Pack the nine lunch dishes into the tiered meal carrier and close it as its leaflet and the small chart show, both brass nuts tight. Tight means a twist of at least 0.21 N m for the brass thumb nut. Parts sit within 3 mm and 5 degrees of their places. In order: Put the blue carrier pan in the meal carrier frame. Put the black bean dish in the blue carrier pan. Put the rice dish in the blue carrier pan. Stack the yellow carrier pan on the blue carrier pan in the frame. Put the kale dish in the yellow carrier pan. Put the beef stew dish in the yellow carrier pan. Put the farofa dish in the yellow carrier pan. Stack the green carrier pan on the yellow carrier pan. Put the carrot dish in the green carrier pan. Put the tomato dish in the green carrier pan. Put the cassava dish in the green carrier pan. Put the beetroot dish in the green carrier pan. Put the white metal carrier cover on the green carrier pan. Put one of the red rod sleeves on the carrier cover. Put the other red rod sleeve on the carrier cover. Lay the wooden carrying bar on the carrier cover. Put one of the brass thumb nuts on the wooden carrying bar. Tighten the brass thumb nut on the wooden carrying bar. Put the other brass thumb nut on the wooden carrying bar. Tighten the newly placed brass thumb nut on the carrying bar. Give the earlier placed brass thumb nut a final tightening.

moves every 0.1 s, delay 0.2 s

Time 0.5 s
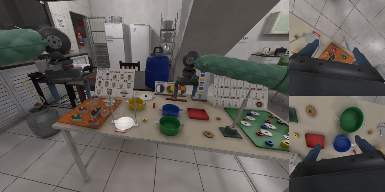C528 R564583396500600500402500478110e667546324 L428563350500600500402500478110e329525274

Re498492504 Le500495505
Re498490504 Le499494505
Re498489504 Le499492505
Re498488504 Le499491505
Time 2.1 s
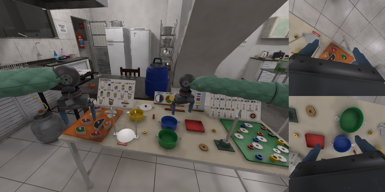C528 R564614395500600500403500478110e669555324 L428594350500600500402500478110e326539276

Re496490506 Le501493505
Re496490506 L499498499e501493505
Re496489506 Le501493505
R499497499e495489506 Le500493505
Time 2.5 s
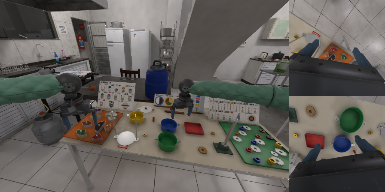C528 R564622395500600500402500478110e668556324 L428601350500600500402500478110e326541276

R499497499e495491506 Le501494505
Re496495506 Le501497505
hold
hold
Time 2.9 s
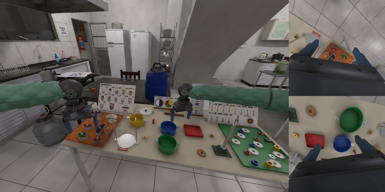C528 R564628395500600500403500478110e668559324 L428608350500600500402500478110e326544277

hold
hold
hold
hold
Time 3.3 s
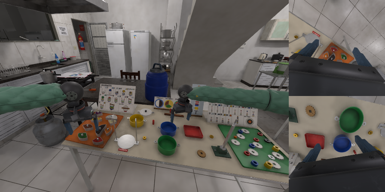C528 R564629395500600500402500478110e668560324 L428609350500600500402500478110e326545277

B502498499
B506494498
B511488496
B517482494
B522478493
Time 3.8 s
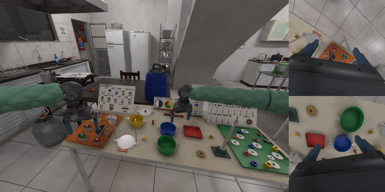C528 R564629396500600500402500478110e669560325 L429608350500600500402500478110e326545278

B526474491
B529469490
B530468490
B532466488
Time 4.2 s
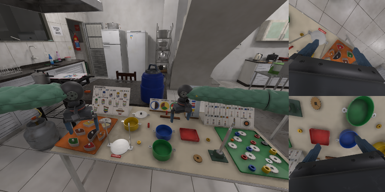C528 R564629396500600500402500478110e669560325 L428609351500600500402500478110e326545278

B532467488
B530469490
B527471490
L498498497 B524475491
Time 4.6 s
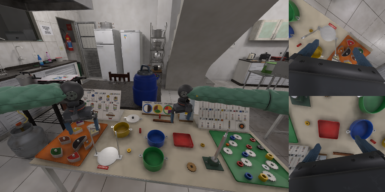C528 R564629395500600500402500478110e668560324 L428608350500600500402500478110e325545277

B520479493
B514485495
B509491497
hold
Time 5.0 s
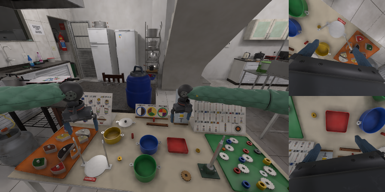C528 R564629395500600500402500478110e668559324 L428608349500600500402500478110e325545276

hold
hold
hold
hold
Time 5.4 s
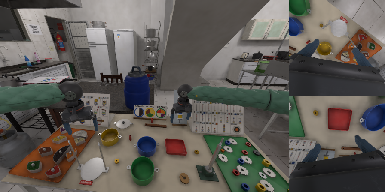C528 R564629395500600500403500478110e668559324 L428608349500600500402500478110e325545275

hold
hold
hold
hold
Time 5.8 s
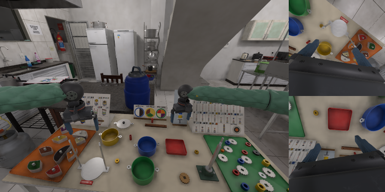C528 R564629395500600500403500478110e668560324 L428608350500600500402500478110e326545277

hold
R494501499500505500460 L493501500500500500460
R487506500500511500460 L485505502500500500460
R476512501500519500460 L471510505500500500460
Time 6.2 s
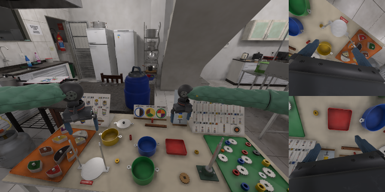C528 R564629395500600500403500478110e668560324 L428608350500600500402500478110e326545277

R465518501500528500460 L458514507500500500460
R456522501500536500460e467505536 L448518508500500500460e487512475
R451525501500541500460 L444520509500500500472
R449527501500543500475 L442521509
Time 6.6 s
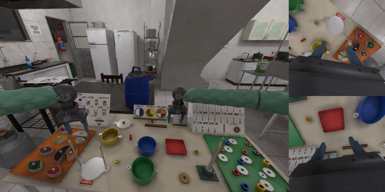C528 R552636396500600499401500513064e658561336 L414614353500600499402500478050e320550266

R449527501501543500500 L442521509
R450527501501543500500e454514535 L443520509e492510480
R451528501500543500500e452515533 L444521510e495509486
R454526501500541500500e455517529 L444521510e496510489
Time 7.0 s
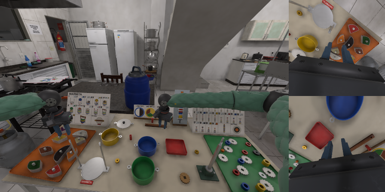C528 R530648397500600500429501571028e642566351 L389624357500600499402500478032e315556253

R459524501501537500500e459519524 L444522509e497511492
R470519500501527501500e469516517 L447520509e497510494
R482515500501518501500 L451518508e499508498
R493509499501510501500 L462514506e501506504
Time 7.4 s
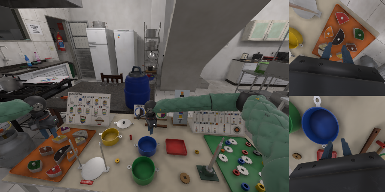C528 R513659398501600499475501597028e629571359 L367633361501600499402500478032e314559248

R500505499 L472510505
L484505503
R501499500500500500500 L492502501
hold
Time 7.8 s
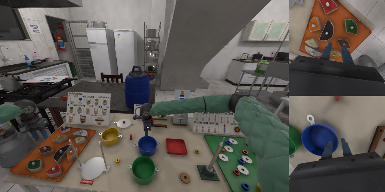C528 R508663398500600500493500600028e625574361 L349639364500600499402500478032e313560245

hold
hold
hold
hold
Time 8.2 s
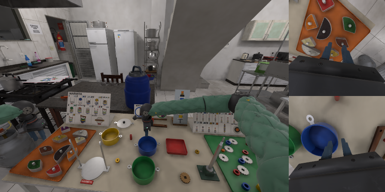C528 R508664398500600500493500600028e624574361 L346641365500600499402500478032e313561245

R502498499 L502497499
R503497498 L503496499
hold
L502497499
hold
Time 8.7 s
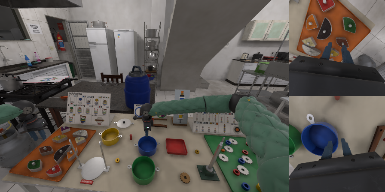C528 R508663398500600500493500600028e625574361 L347640365500600499402500478032e313561245

hold
R501504500
R502511501
R502520501
R501526500
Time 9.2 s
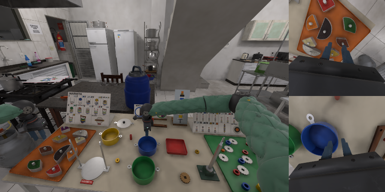C528 R508664398500600500493500600028e625574361 L347640365500600499402500478032e313561245

R501526499
R501520499e491510503
R501512499
R501505499500500500471
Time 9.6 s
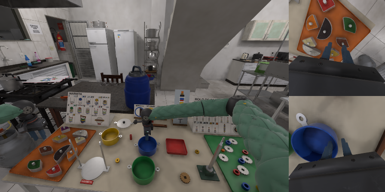C528 R508675398500600500493500600028e623580361 L347640365500600499402500478032e313561245

R501502499
hold
hold
hold
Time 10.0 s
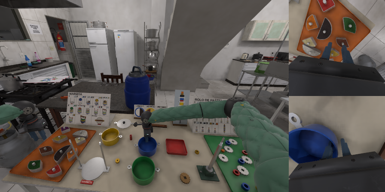C528 R508679398500600500493500600005e622582362 L347641365500600499402500478032e313561245

hold
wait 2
R501491499
R501481499
R501465499
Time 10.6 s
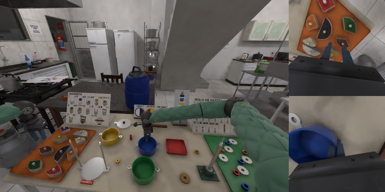C528 R508679398500600500493500600005e622581362 L347641365500600499402500478032e313561245

R501452499
R497442498e500476502
R492437495500501500500e495474504
R484439492e488475507
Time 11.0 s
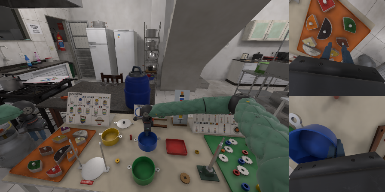C528 R507659398500600500493500600005e625573361 L347641365500600499402500478032e313561244

R476442489499501500500e480476510 Le502501508
R467447486499502500500e472478513
R460453482499503500500e465481515
R455459479500503500500
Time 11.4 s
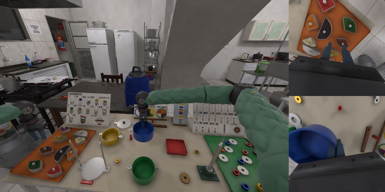C528 R499637395500600500495500600005e622563363 L347641365500600499402500478032e313561245

R453465478500503500500
R449469477500503500500
R447474476499503500500e444490515
R445479474499503501500e442491513
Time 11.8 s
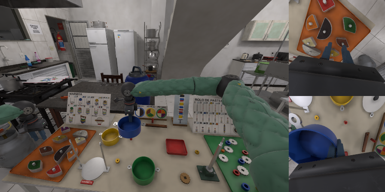C528 R476619384501600500500500600005e602553370 L347641365500600499402500478032e313561245

R445484474500503501500e442492510
R444491474500503500500
R444494475500503500500
R446496475500503501500
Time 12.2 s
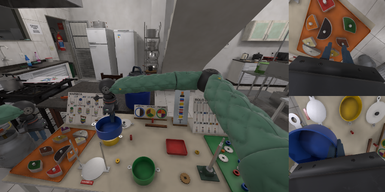C528 R454613375500600500504500600005e584549373 L347641365500600499402500478032e314560245

R452499477500503501500
R467505485
R481510490500501501500
R493510495
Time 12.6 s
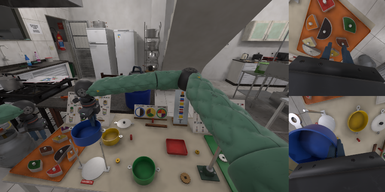C528 R431614364501600500509500600005e557548375 L348641365500600499402500478032e314561245

R500506498
R502501499499500500500
R501499499
hold
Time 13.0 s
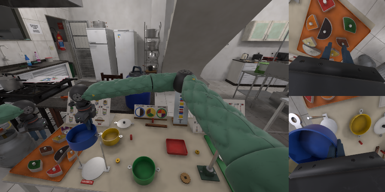C528 R429617363500600500510500600005e555550375 L348640365500600499402500478032e314561245

hold
hold
hold
hold
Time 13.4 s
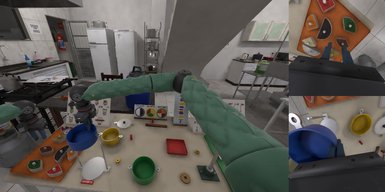C528 R428617364500600500510500600005e554551375 L348640365500600499402500478032e314561245

hold
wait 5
R502503499
R502510498
R501518498
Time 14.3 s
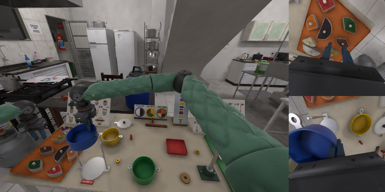C528 R428618364500600500510500600005e554551375 L348640365500600499402500478032e314561245

R501522499
R502519499
R502511499
R502503499
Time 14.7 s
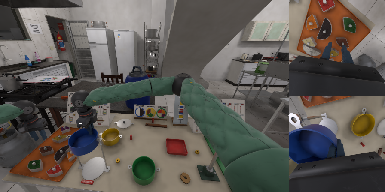C528 R429627363500600500510500600005e554556375 L348640365500600499402500478032e314561245

R502501498
R501500499e494503500
R500500500 Le502503508
R500499499
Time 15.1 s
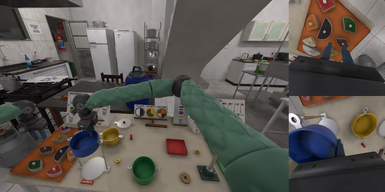C528 R429630363500600500510500600005e554558375 L348641365500600499402500478032e314561245

R501499497
R502497498
R504499499
R502500499
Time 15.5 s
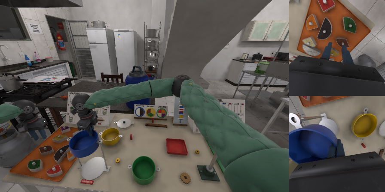C528 R429629363500600500510500600005e554557375 L348640365500600499402500478032e314561245

R500501499
hold
hold
hold
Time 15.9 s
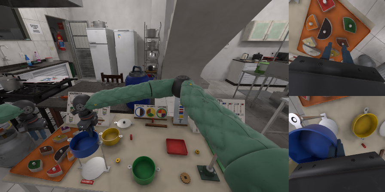C528 R428630363500600500510500600005e554558375 L348640365500600499402500478032e314561245

R502501499
R502503499e495505500
R501504499e494505500
R501504499e494507500
R502503499e496508500
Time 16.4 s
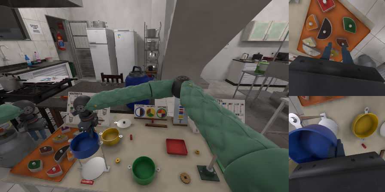C528 R429633363500600500510500600005e553559375 L348641365500600499402500478032e314561245

R503500499e497506500
R501498500e494504499
R499498500
R500499498
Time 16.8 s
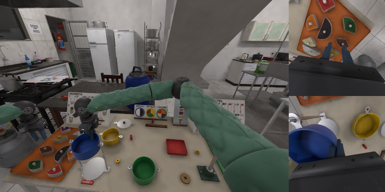C528 R429634363500600500510500599005e554560375 L348641365500600499402500478032e314561245

R502497496
R503499498
R502499501
R500499500
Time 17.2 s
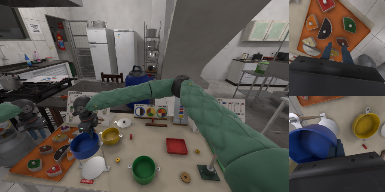C528 R429633363500600500510500600005e554557375 L348639365500600499402500478032e314560245

R498499497
R500500498
R502502499
hold
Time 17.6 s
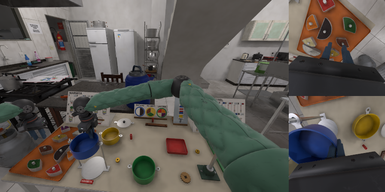C528 R428633363500600500509500600005e553558375 L348639365500600499402500478032e314560245

hold
hold
R502505499
R502515499
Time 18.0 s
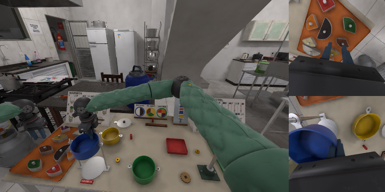C528 R428634363500600500510500600005e553558375 L348639365500600499402500478032e314560245

R501528500
R501537500
R501542499
R502543499
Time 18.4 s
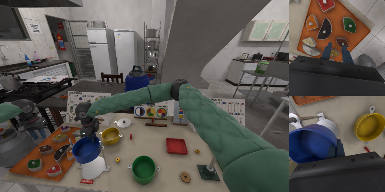C528 R428646363500600500510500600005e552565376 L348639365500600499402500478032e314560245

R501543498
R501542498
R501538499
R501529499e491519497
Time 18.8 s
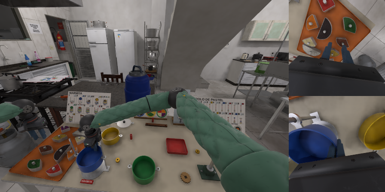C528 R429664363500600500510500600005e551574375 L348639365500600499402500478032e314560245

R501518499
R501508499
R502502499
hold
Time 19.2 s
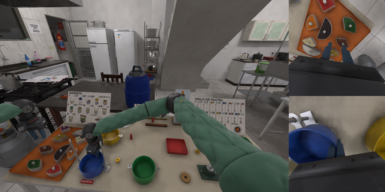C528 R429676363500600500510500600005e549582374 L348639365500600499402500478032e314560245

hold
hold
R501499499500500500517
hold
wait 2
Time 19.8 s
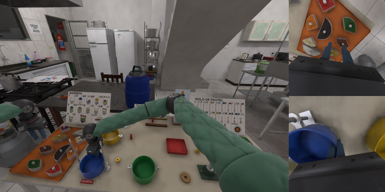C528 R429676363500600500510500600010e549582374 L348639365500600499402500478032e314560245

R501495499 L503501499501498500500
R501489499 L507505500502496500500
R501478500 L513514501503492501500
R501466500 L521524503505487502500
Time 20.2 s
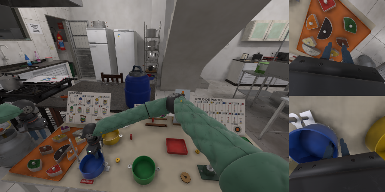C528 R429675363500600500510500600022e549582374 L349640365500600500403500476032e314561245

R502458503500500500506 L527531504506483502500
R503455509 L530536504506481503500
R506463522500501500500 L526533504506483503500e506511522
R509474539 L518526503504488502500e506508520
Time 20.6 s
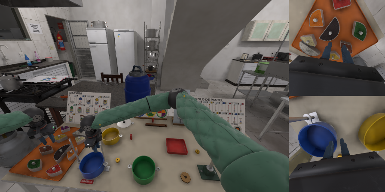C528 R429660365500600500510500600024e551575375 L358652367496600507410500456032e315564248

R512488549500501500500 L510515501502494501500
R513495556500501500500 L505508499
R514503557500501500500e500506500 L501503498
R514508556500502500500
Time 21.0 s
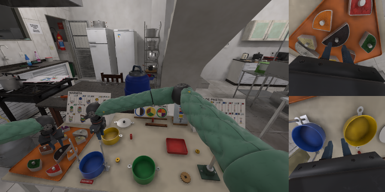C528 R432651382500600500511500599028e556568376 L364662368492599511418500442032e316567253

R513511554 L501498499
R513514551
R511515542501501501500
R507514528
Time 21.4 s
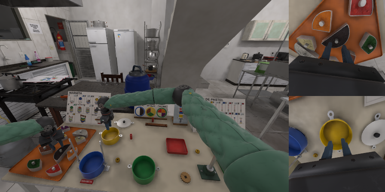C528 R438656407501600499513501599028e558571376 L364663368492599511418500443032e316567253

R504510515
R502506505
R502503500
hold
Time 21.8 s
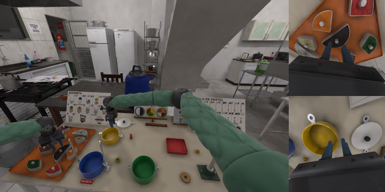C528 R440662418500600499514501599028e557576375 L364663367492599511418500443032e316567253

R501499499 L501498500
hold
hold
hold
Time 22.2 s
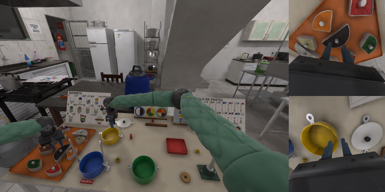C528 R440662418500600500514500599028e557576375 L364663368492599511418500443032e316567253

hold
hold
R501498499 L500498499
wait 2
R501498499
L502499499
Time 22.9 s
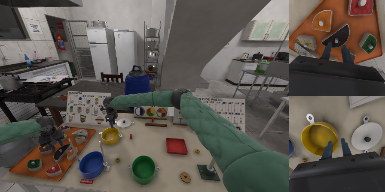C528 R440662418500600500514500599028e557576375 L364663368492599511418500443032e316567253

L502504499
L501510500
L501515501
L502518500
L502513499
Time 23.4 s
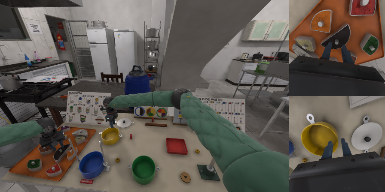C528 R440662418500600500514500599028e557576375 L364667368492599511418500443032e316568254

L501505499500500500468
L501501499
hold
hold
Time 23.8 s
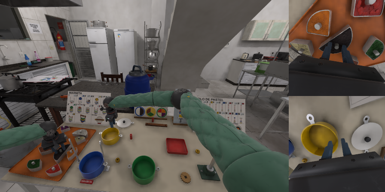C528 R440662418500600500514500599028e557576375 L364672368492599511418500443024e317571255

hold
hold
L501491499500502501500
L501482499500504501500e501493504
L501467499500507500500e500488501
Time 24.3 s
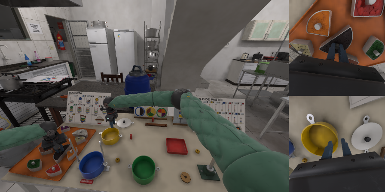C528 R440662418500600500514500599028e557576375 L364672368492599511418500443012e317571255

L502452499500511500500
L504443499500515500500
L506438499500518500500e499485496
L512436497500524500500e500482498
